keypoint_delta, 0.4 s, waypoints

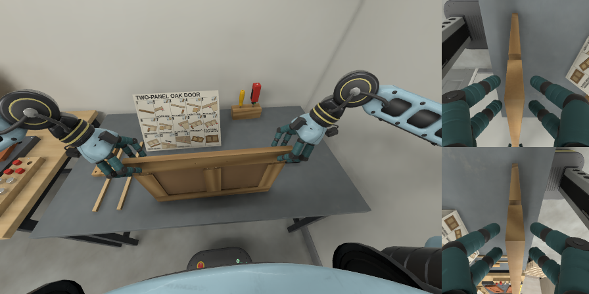R 192 365 276, -38 92 -4, 10 0 -99, 36, tips 18 -26 131, 19 26 131, -19 26 131, -19 -26 131. L -252 367 232, 41 91 4, -9 -1 100, 36, tips 18 26 131, 19 -26 131, -19 -26 131, -19 26 131. Base. Camera 664, 0 78 63, 100 0 0

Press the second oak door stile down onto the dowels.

R470510500499500504501500496t500500500i500500500m500500500r500499500 L504546500456516491456516501t500499500i500500500m500499500r500500499 B500500500
